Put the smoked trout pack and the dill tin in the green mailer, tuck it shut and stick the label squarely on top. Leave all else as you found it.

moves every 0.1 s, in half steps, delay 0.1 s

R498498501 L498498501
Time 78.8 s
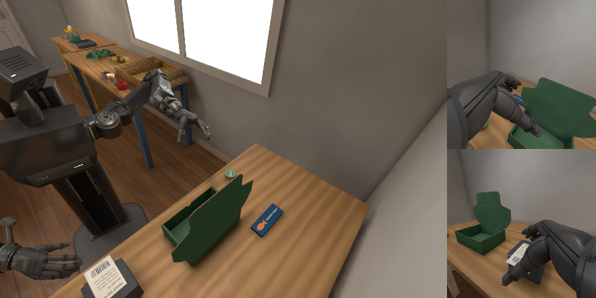C542 R396653314558565548579469447081t513490603i518589604m503590605r489590602l476588586e286670305 L474612393517559421401511487081t513510603i518411604m503411605r489410602l476412586e418606494

R498496501 L497496500
R498488501e500490500 L497488500e502490499
R497478500e500478500 L496476501e500478500
R497464500e498464501 L497464502e500464500
R496452501e498452501 L497452502e500452500
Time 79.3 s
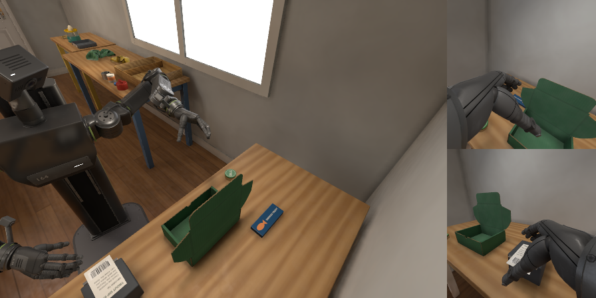C542 R396651314558565548579469447081t513490603i518589604m503590605r489590602l476588586e286667305 L474610393517559421401511487081t513510603i518411604m503411605r489410602l476412586e418603494

R496440501e502444499 L498440501e502444499
R498430501e504440495 L497430500e503442498
R498432501e505440497 L497432500e503444498
R498438501e503442498 L497438500e502444499
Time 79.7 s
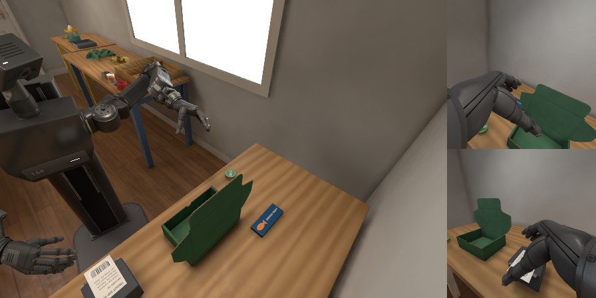C542 R396642314558565548579469447081t513490603i518589604m503590605r489590602l476588586e287657305 L474601393517559421401511487081t513510603i518411604m503411605r489410602l476412586e418594494

R498442501e500444500 L497440502e500446500
R497442500e500444500 L497442502e500444500
R497444500e498444501 L497444502e500444500
R497444500e498444501 L498444501e500442500
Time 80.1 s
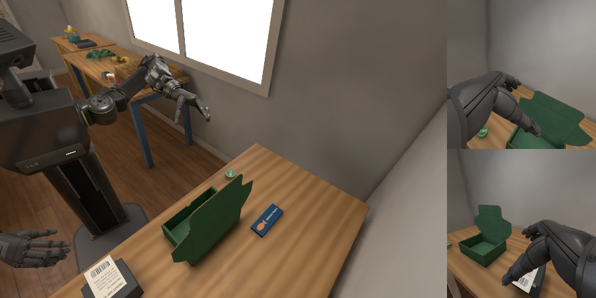C542 R396632314558565548579469447081t513490603i518589604m503590605r489590602l476588586e287648305 L474591393517559421401511487081t513510603i518411604m503411605r489410602l476412586e418585494

R498442501e500444500 L497442500e502442499
R497444502e500444500 L497442500e502444499
R497444502e500446500 L496442501e502446499
R496446501e498446501 L497444502e500446500
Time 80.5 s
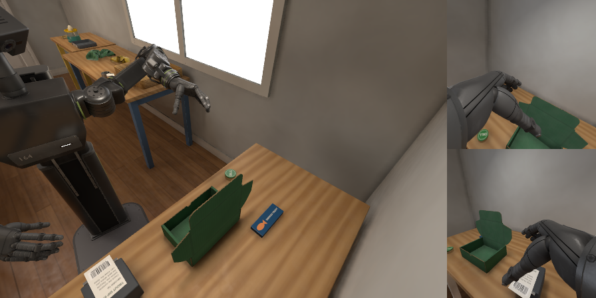C542 R396623314558565548579469447081t513490603i518589604m503590605r489590602l476588586e287639305 L474582393517559421401511487081t513510603i518411604m503411605r489410602l476412586e418576494

R497444500e500446500 L497444502e500446500
R497444500e500446500 L498444501e500446500
R498444501e500446500 L497444500e502446499
R498444501e500446500 L497444500e502446499
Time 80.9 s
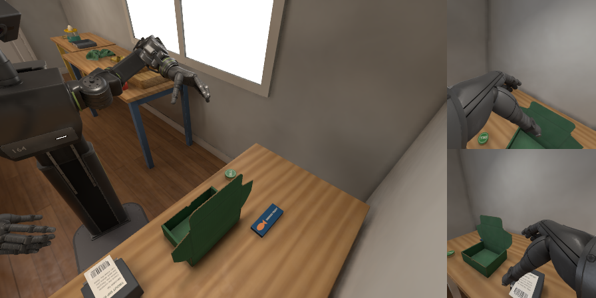C542 R396614314558565548579469447081t513490603i518589604m503590605r489590602l476588586e287630305 L474573393517559421401511487081t513510603i518411604m503411605r489410602l476412586e418567494

R498446501e498446501 L496446501e500446500
R497444502e500444500 L497444502e500444500
R496444501e500444500 L497442502e500444500
R496446501e498446501 L497444502e502444499
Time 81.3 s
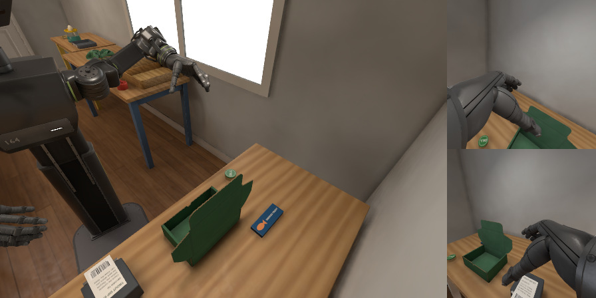C542 R396605314558565548579469447081t513490603i518589604m503590605r489590602l476588586e287622305 L474565393517559421401511487081t513510603i518411604m503411605r489410602l476412586e418558494

R497452500e498448504 L497450500e500446500
R498462501e496456505 L497462500e500452500
R498476501e498470504 L497474500e500468500
hold
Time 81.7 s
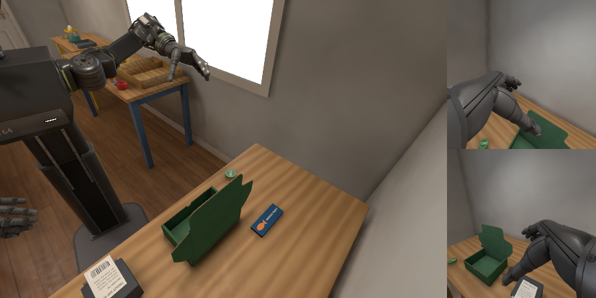C542 R396598314558565548579469447081t513490603i518589604m503590605r489590602l476588586e286614305 L474557393517559421401511487081t513510603i518411604m503411605r489410602l476412586e418550494

hold
hold
hold
hold
L497498502 B500502500
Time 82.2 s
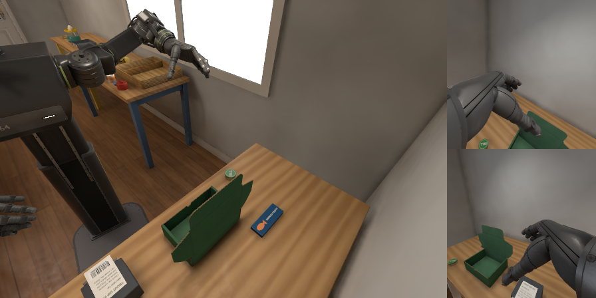C542 R396598314558565548579469447081t513490603i518589604m503590605r489590602l476588586e286614305 L474556393517559421401511487081t513510603i518411604m503411605r489410602l476412586e418550494

B501507500
B502514500
B503522500
B504530500
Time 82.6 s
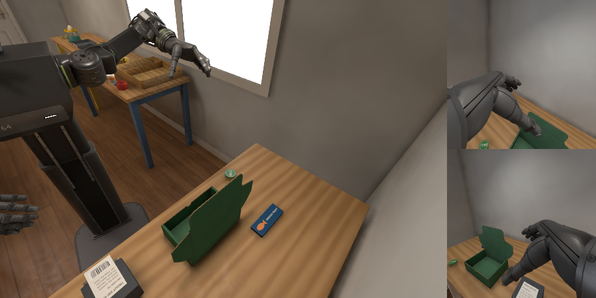C542 R399597315558565548579469447081t513490603i518589604m503590605r489590602l476588586e291614308 L477556395517559421402511487081t513510603i518411604m503411605r489410602l476412586e423550497

B505536500
B506542501
B507547501
B507552500
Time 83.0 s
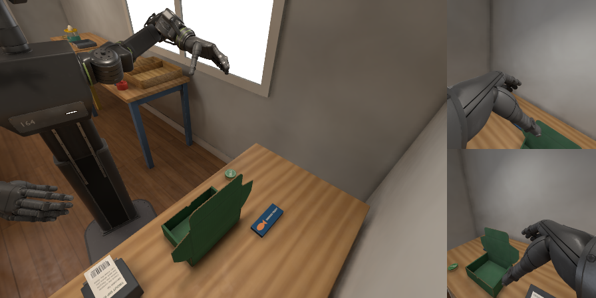C542 R415597324558565548579469447081t513490603i518589604m503590605r489590602l476588586e308614317 L493556403517559421402511486081t513510603i518411604m503411605r489410602l476412586e439550506

R500498503 B508556500
B508559500
B508560501
B508561501
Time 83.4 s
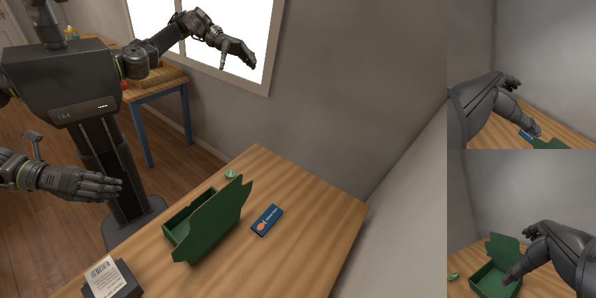C542 R437597336558565548579469447081t513490603i518589604m503590605r489590602l476588586e330614329 L515556415517559421401511487081t513510603i518411604m503411605r489410602l476412586e462550518

B509562500
B509561500
B508559501
B508556501
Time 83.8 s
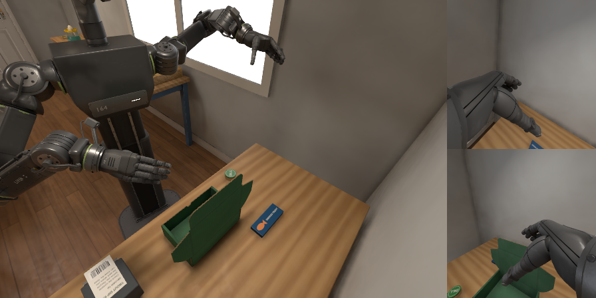C542 R462597349558566548579469447081t513490603i518589604m503590605r489590602l476588586e355614342 L540556429517559421402511486081t513510603i518411604m503411605r489410602l476412586e486550531

B507553500
B507548500
B506543500
B505537500
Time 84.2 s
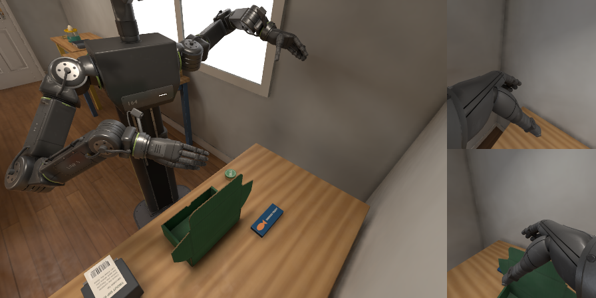C542 R482597360558566548579469447081t513490603i518589604m503590605r489590602l476588586e374613352 L560556440517559421402510486081t513510603i518411604m503411605r489410602l476412586e505550541

B504530500
B503523500
B502516500
B501508500
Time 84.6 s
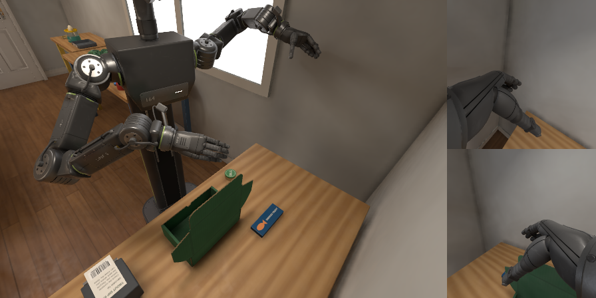C542 R493597366558566548579469447081t513490603i518589604m503590605r489590602l476588586e383613357 L571557446517559421401510486081t513510603i518411604m503411605r489410602l476412586e515550547

hold
hold
hold
hold
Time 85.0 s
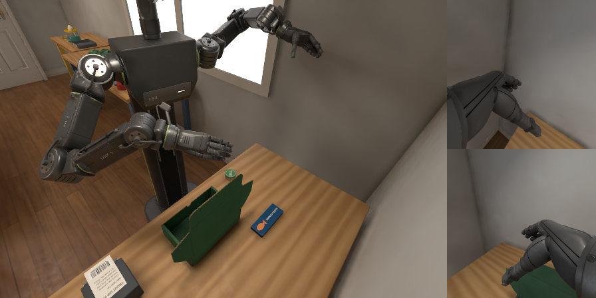C542 R493597366558565549579469447081t513490603i518589604m503590605r489590602l476588586e384614357 L571556446517559421402511486081t513510603i518411604m503411605r489410602l476412586e515550547

hold
hold
hold
hold
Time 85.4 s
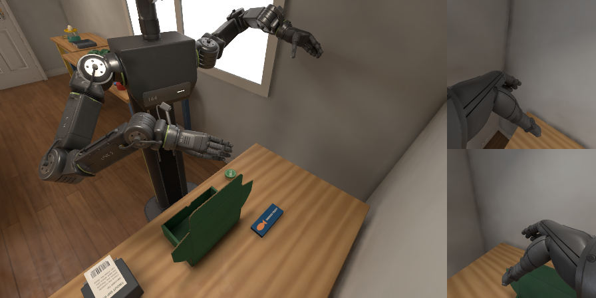C542 R494597367558566548579469447081t513490603i518589604m503590605r489590602l476588586e384614357 L572556446517559421402510486081t513510603i518411604m503411605r489410602l476412586e515550547

hold
hold
Ri501500500r500493501l500499501
Rm501500500r500468497l501483506
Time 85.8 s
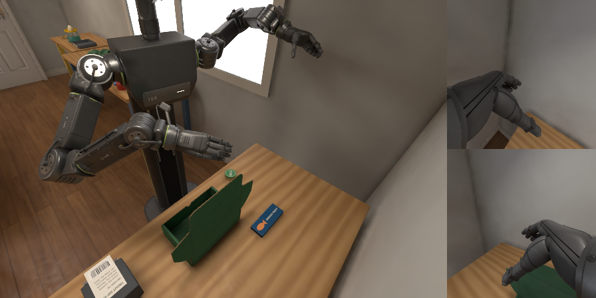C542 R494597366558565548579469447081t513490603i518589604m503590605r489590602l476588586e384614357 L571556446517559421402511486081t513510603i518411604m503411605r489410602l476412586e515550547

Ri502500500m502500500r501447476l505456499
Rr502453458l506447476
Rr502475461l504463460
Rr500495476
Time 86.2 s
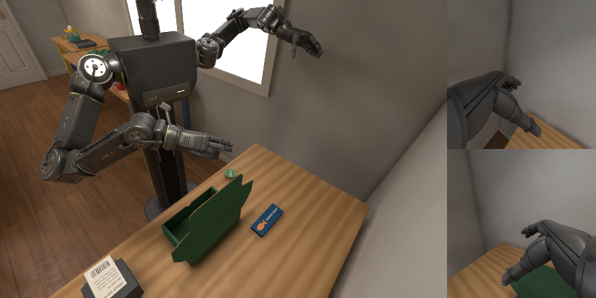C542 R494597367558565548579469447081t513490603i520589604m505590605r491535573l482537577e384614357 L572556446517559421402511486081t513510603i518411604m503411605r489410602l476412586e515550547

Rr500500490l500500484
Rr500500495l500501495
Rr501500498
Rr501500499 Li501500500r500507501l500501501
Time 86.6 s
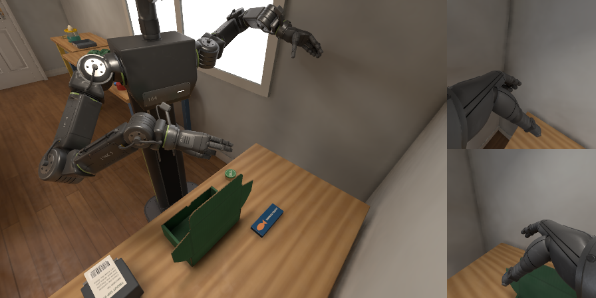C542 R494597367558565548579469447081t513489603i520589604m505590605r491534556l482533551e384614357 L572556446517559421402511486081t513510603i518411604m503411605r489410602l476412586e515550547

Rr500500499 Lm501500500r500532497l501517506
Li502500500m502500500r501553476l505544499
Lr502548460l506553476
Lr502525458l504537460
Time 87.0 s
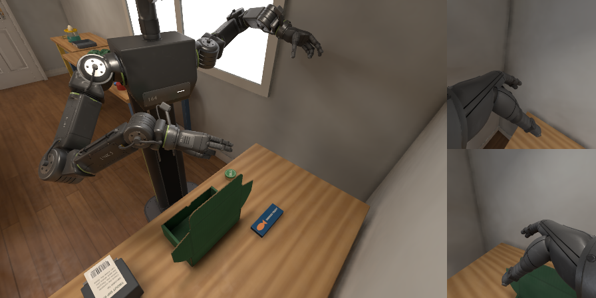C542 R494597367558565548579469447081t513489603i520589604m505590605r492534556l482533551e384614357 L571556446517559421402511486081t513510603i519411604m505411605r491461582l481454586e515550547

Lr501505474
Lr500500492l500500484
Lr500500496l501499495
L497500500498500501500r500500498
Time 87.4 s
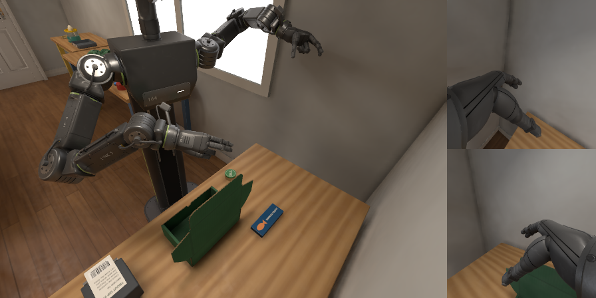C542 R494597367558565548579469447081t513489603i520589604m505590605r492534556l482533551e384614357 L571556446517559421402511486081t513511603i520411604m505411605r491466558l482467552e515550547

L495502493493500507500
L494508482485502520500l500500499
L494516467475502537500
L492524451462502557500e540508476
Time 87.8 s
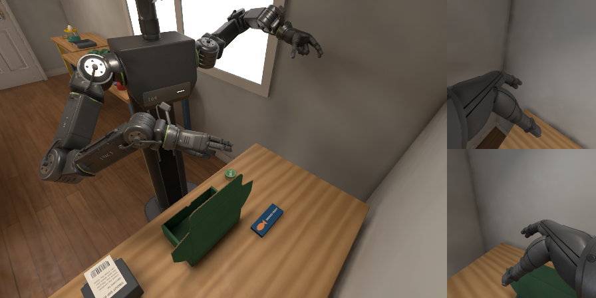C542 R494597367558565548579469447081t513489603i520589604m505590605r492534556l482533551e384614357 L571557444511555417401500486081t513511603i520411604m505411605r492466556l482467550e517551546

L489530434451500579500e552512470
L487532421442498601500e562516460
L485534407434494621500e572528453
L485536397430488643500e580536440
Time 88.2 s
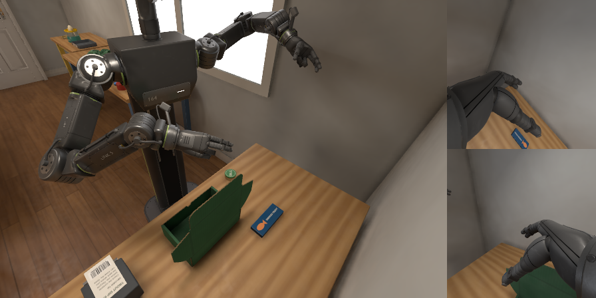C542 R494597367558565548579469447081t513489603i520589604m505590605r492534556l482533551e384613357 L569562431490528404415448494081t513511603i520411604m505411605r492466556l482467550e526553540

L488536388430480666500e584546432
L495538383432474687500
L503544380437468707500
L510556377447464725500
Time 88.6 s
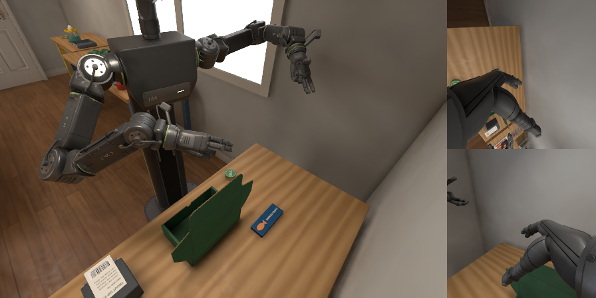C542 R494597367558565548579469447081t513489603i520589604m505590605r492534556l482533551e384613357 L568567412500481402496402519081t513511603i520411604m505411605r492466556l482467550e540561529

L518572377459462741500
L522594376469462756500
L522616376478462764500
L515642376488464772500
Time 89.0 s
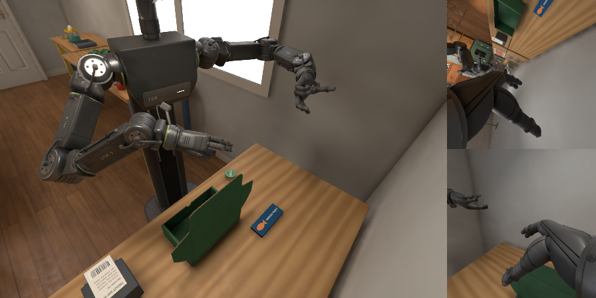C542 R494597367558566548579469447081t513489603i520589604m505590605r492534556l482533551e384613357 L573580392544496410587479544081t513511603i520411604m505411605r492466555l482467550e550576512

L503664380496466773500
L487684386501468772500
L470696393506468769500
L450706403510466761500
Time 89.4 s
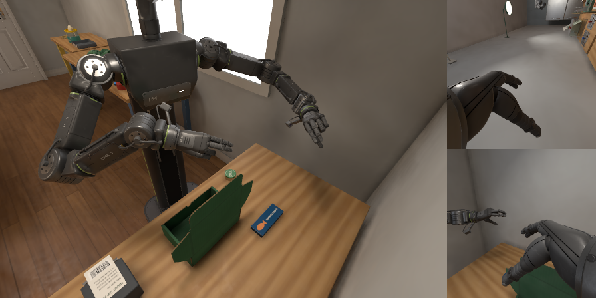C542 R494597366558566548579469447081t513489603i520589604m505590605r492534556l482533551e384613357 L572610373516554418520580557081t513511603i520411604m505411605r492466556l482467550e550596493

L430708412513464749500
L412712422521462731500
L393718436538462694500
L394702458560474622500e451562425
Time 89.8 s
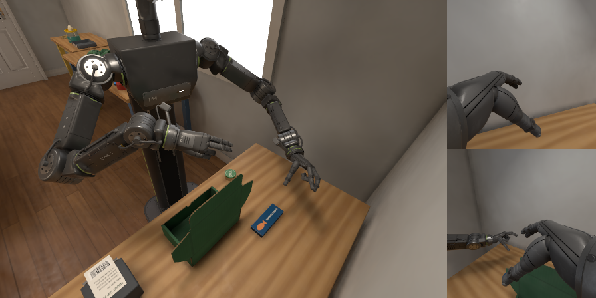C542 R494597366558566548579469447081t513489603i520589604m505590605r492534556l482533551e384613357 L558644360458545421423528557081t513511603i520411604m505411605r492466556l482467550e543612478

L413664486574498541500e468536442
L444618511575524478500e487510458
L473578527566538451500e501494470
L494550533554540444500e506486478
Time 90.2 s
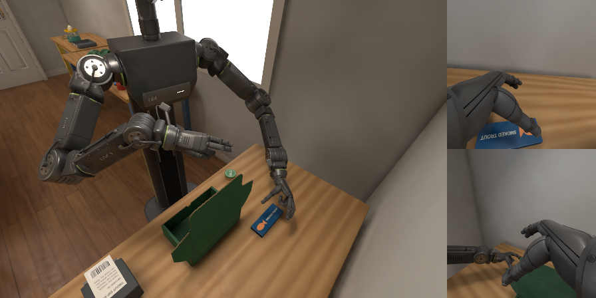C542 R493597366558565548579469447081t513489603i520589604m505590605r492534556l482533551e384614357 L547668360451568445424497564081t513511603i520411604m505411605r492466556l482467550e539616471

L505530531541534451500e508486484
L507518524529526465500e506488488
L506508515518516477500
hold
